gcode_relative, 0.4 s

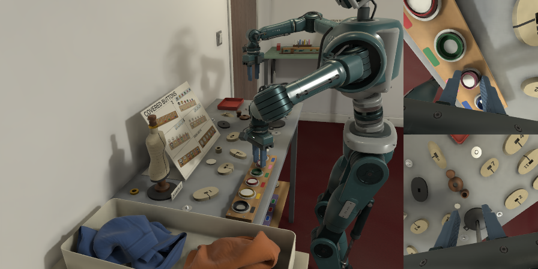R 498 -330 214, 0 0 -100, -50 -86 0, 38. L 337 214 39, -1 0 -100, 76 -65 -1, 33. Base. Camera 66 1317 661, 38 -83 -40, -92 -38 -8

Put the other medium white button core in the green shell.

T2 G91 G1 X1.2 Y-14.7 Z29.2
